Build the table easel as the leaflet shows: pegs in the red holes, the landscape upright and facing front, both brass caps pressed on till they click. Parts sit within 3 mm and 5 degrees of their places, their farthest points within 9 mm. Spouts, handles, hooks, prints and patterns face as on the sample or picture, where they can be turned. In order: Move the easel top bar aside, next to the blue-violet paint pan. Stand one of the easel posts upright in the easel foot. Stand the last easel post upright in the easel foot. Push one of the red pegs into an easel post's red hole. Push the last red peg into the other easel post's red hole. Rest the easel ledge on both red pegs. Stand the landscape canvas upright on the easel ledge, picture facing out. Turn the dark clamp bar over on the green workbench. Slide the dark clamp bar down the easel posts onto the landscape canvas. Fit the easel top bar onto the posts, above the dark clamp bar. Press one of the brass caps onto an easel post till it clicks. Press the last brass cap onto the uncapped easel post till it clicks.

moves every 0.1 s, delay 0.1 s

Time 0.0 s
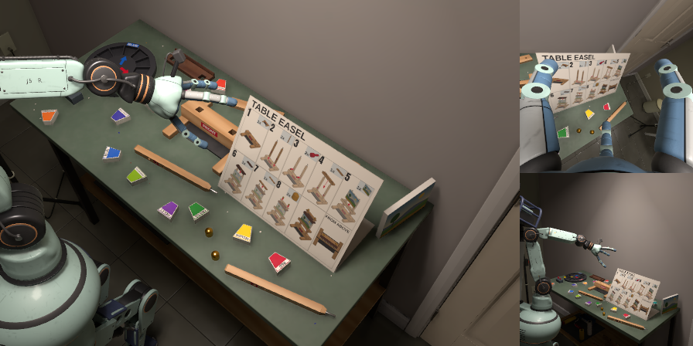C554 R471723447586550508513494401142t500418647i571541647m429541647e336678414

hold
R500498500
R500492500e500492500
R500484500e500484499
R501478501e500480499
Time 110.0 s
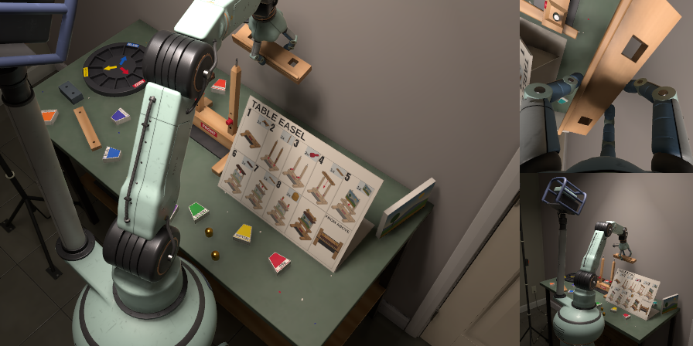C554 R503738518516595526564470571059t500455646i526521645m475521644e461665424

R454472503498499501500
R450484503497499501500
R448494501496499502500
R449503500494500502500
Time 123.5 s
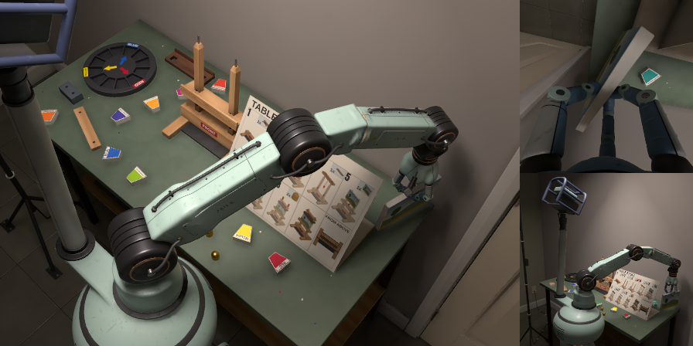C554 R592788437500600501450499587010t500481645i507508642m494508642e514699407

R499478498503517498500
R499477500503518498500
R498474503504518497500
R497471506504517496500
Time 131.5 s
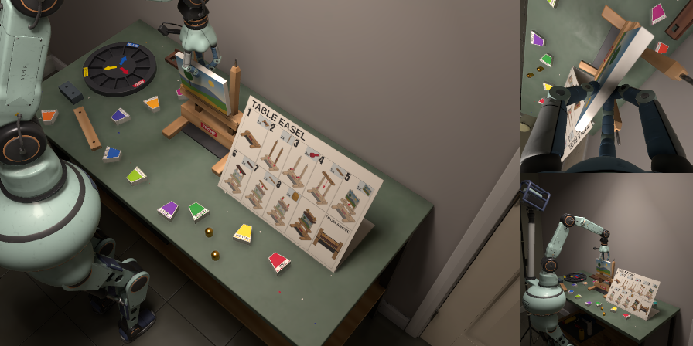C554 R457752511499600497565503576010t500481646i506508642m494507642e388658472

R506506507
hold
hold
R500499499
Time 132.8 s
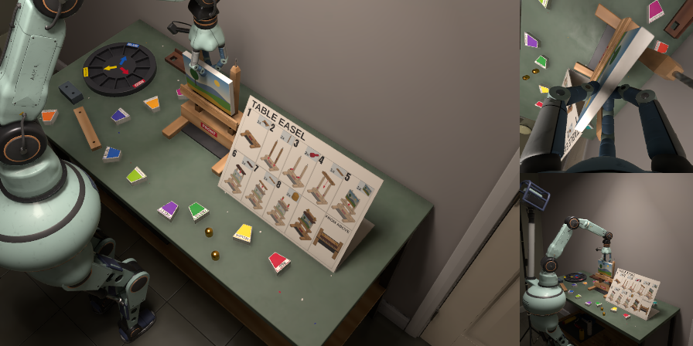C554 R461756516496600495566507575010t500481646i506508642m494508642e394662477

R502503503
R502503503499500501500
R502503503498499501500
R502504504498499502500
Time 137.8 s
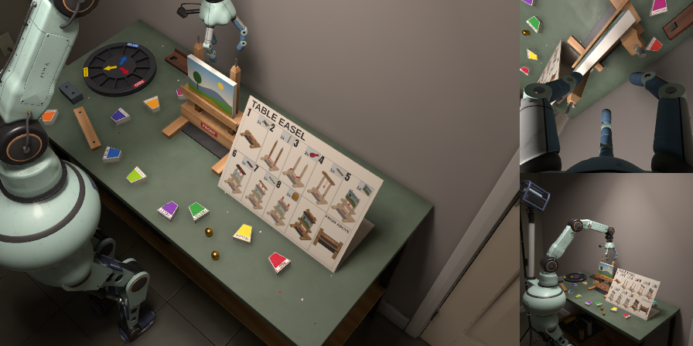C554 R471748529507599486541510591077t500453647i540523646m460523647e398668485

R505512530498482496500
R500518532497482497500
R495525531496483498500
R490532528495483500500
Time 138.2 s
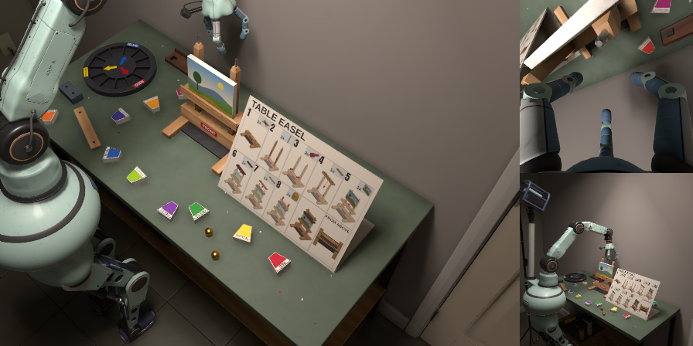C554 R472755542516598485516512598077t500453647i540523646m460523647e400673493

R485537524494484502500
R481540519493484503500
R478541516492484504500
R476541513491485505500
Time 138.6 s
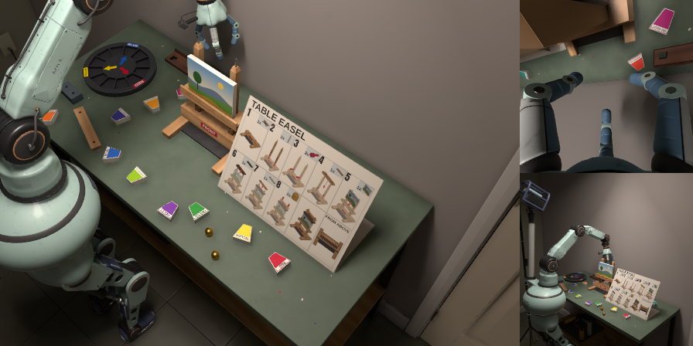C554 R465771552517596479490522597077t500453647i540523646m460523647e400681502

R476541511492485505500
R477540510492485504500
R479537512493484504500
R482534514494483503500
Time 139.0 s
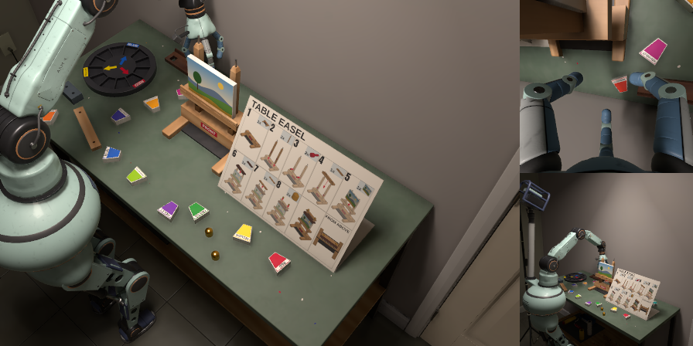C554 R454789557516594471467533588077t500453647i540523646m460523647e399689511

R486530516495483502500
R492526520496483500500
R497524524497482499500
R501522525499483499500
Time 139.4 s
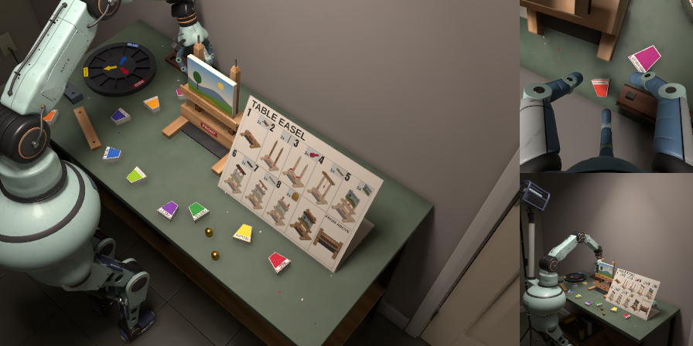C554 R449801564523592469444539573077t500453647i540523646m460523647e397698519

R503521523500486498500
R503521516500490498500
R502518509500494499500
R501509504
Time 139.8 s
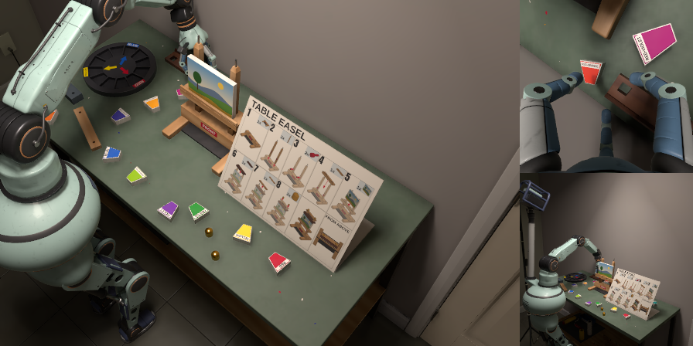C554 R450811573530591472432541561077t500453647i540523646m460523647e396708525

hold
hold
hold
hold
hold
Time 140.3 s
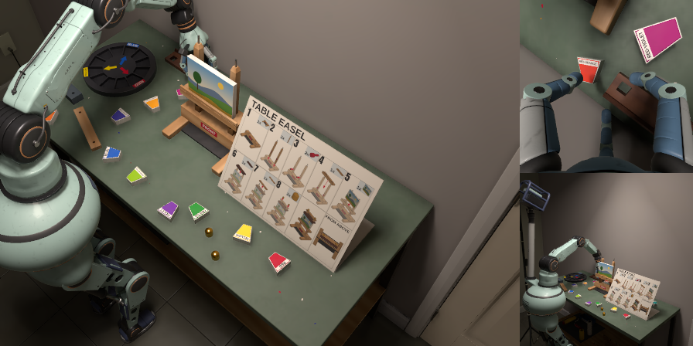C554 R451812574530591473432541561077t500453647i540523646m460523647e396709525

hold
R501506499
R503511498500499500500
R503514499
R501514500
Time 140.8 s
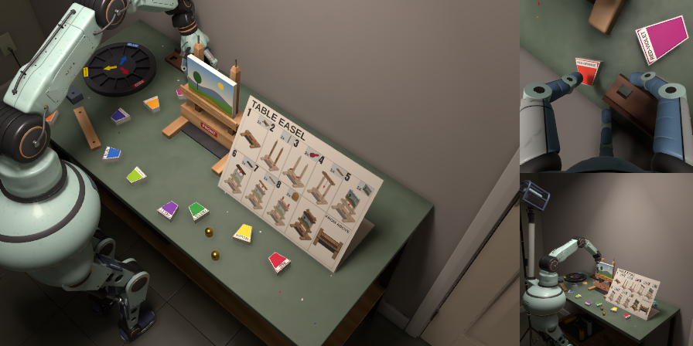C554 R451815573530591473431541560077t500453647i540523646m460523647e397711526

R500513500
R500510500
R500506500
hold
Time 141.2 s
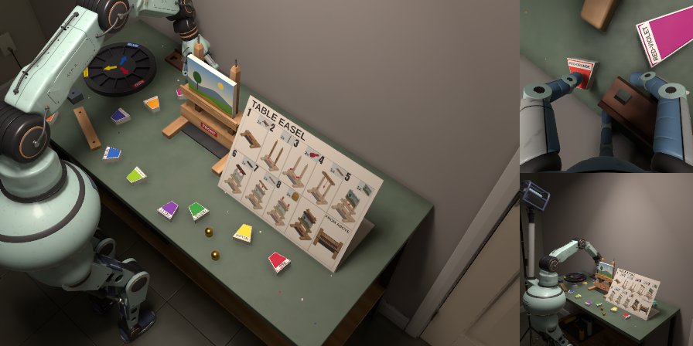C554 R452820573530591473431541560077t500453647i540523646m460523647e397714526

hold
Rt500505500i496498500m504497500
hold
Rt500505500i496498500m504498500
Rt500505500i496498500m505498500
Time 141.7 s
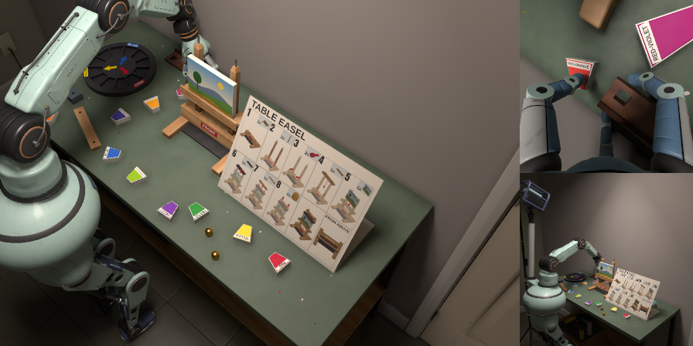C554 R452820573530591473431540560070t500457647i537521646m463521647e397715527

Rt500504499i496498499m505498499
Rt500509498i489494498m512493497
Rt500513496i483490495m517490494
Rt500509498i486493497m514493497
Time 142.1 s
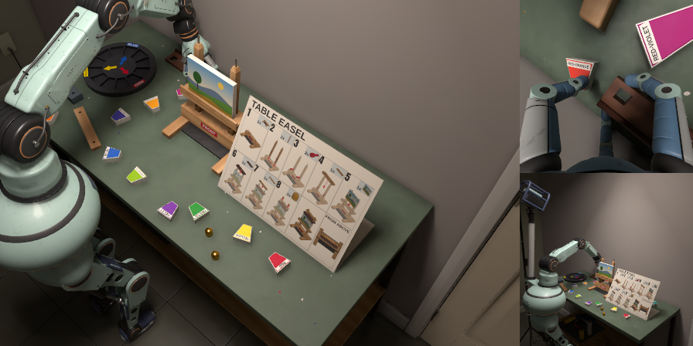C554 R452820573530591473431541560058t500465645i534518646m467518646e397715527

Rt500494502i499503501m500503501
Rt500490503i500505501
Ri499505501m500506501
Ri498504500
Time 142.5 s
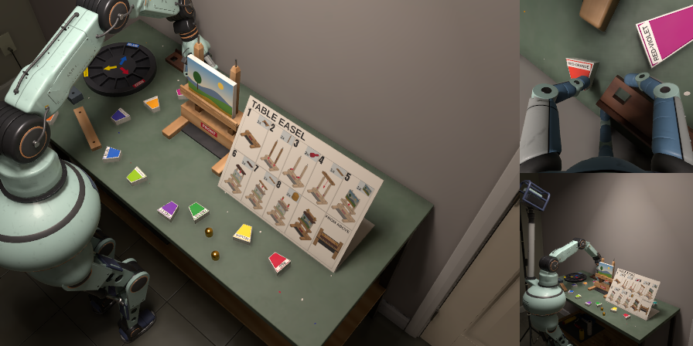C554 R452820573530591473431541560062t500463646i535519647m465519647e397715527

Rm502502500
R501493500502500502500
R501484499505500505500i498501500m503501500
R502473498509500509500i497500500m503500500
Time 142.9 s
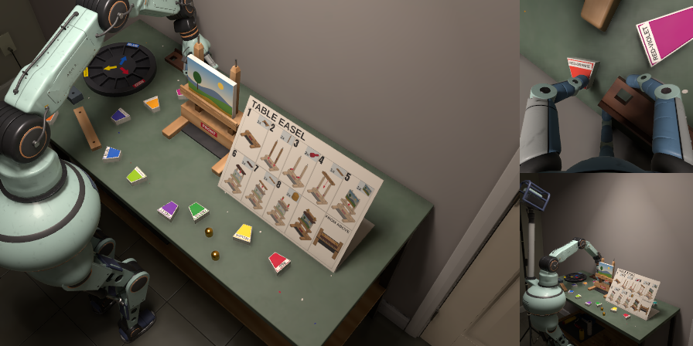C554 R452818573528593475430538561064t500462647i535522647m465522647e398713526

R503466497511500512500i497499500m503499499
R503462497512499513500m503498499
R503461497512499514500i496498499m504497499
R503459497509500511500i496498499
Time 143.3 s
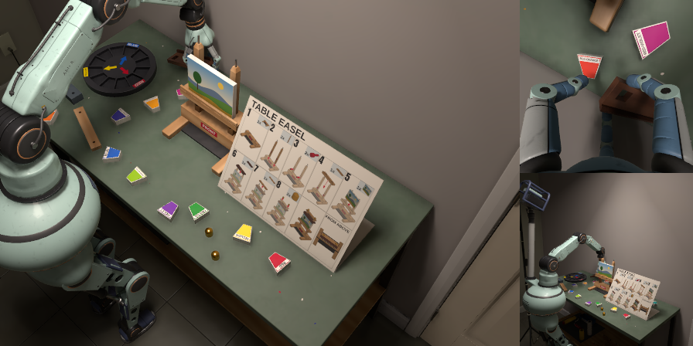C554 R452804572512599491425515565064t500462647i535521647m465521647e401700518

R502458497504500506500i496497499m504498499
R499461498498500498500
R497468499492500491500i496498499
R497476500488501488500i495498499m505499499
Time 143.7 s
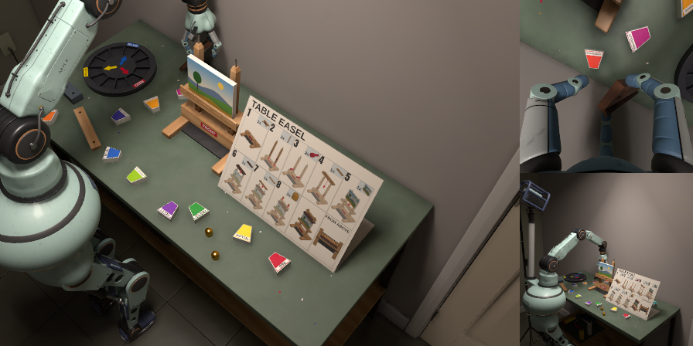C554 R452787571508599494425510565063t500462647i535519647m466520647e400690511

R497481500487501487500
R497486501488500486500
R497489501488500486500m505499499
R496494501488500486500
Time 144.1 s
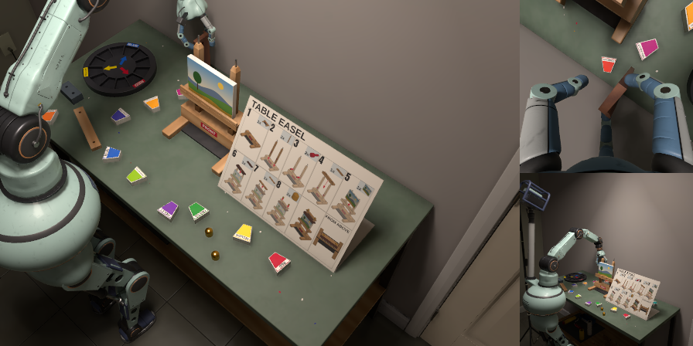C554 R452779571528593476430537561062t500462647i534519647m466519647e394689515

R496497500487500486500i494499499
R496499500487500486500
R496500501488500486500i494500499
R495503502490500489500m506498499
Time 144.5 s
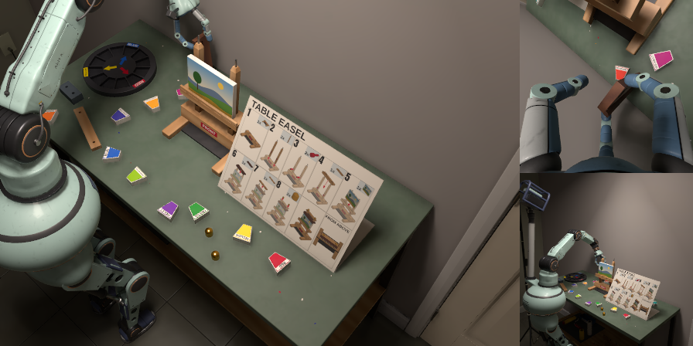C554 R451777571546579460440561552062t500462647i534519647m466519646e389694521

R495507504492500491500
R490509509i494499499
R482509516
R475509521501500501500i493499499
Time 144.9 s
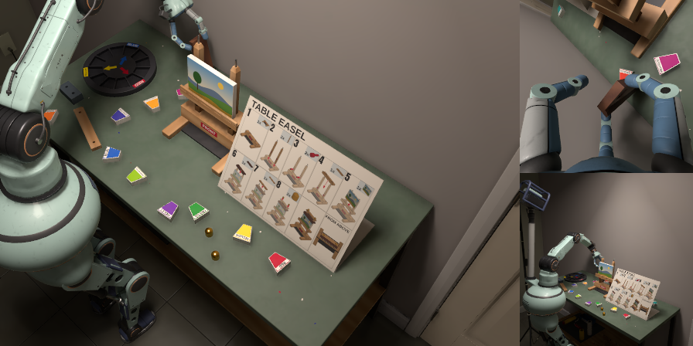C554 R447779574554570453447572546062t500462647i534519647m466519646e385701527

R472511524502500502500
R472514525502500503500
R473518525503500504500m507500500
R475522523505500506500
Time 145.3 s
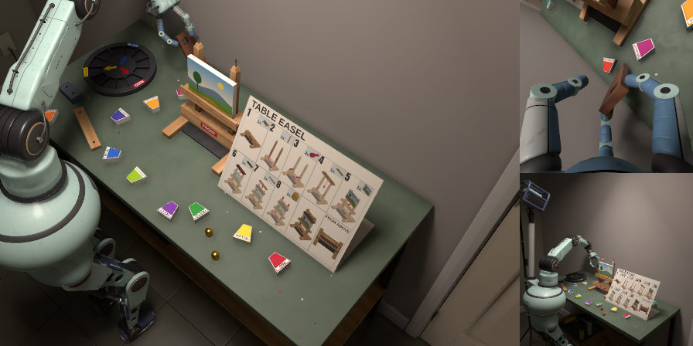C554 R435785584552573455445569548062t500462647i534519647m466518646e380709532

R477525520506500507500
R480528518506500507500
R482531517506500506500m507500499
R485534514506500507500m508500498
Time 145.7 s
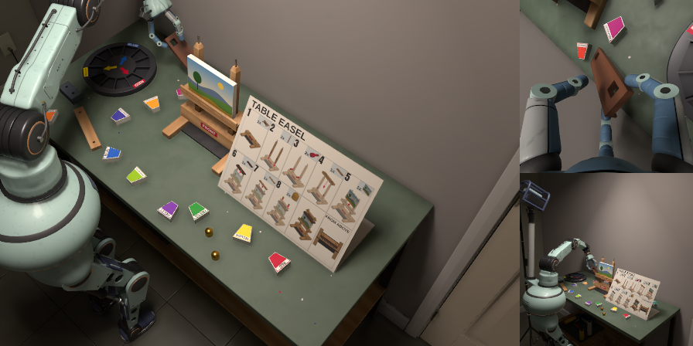C554 R425796593545581461439559553062t500462647i534519647m466519647e377719536

R487536512507500507500
R491533508507500506500i492499499
R494529505506499505500
R496523503506499504500
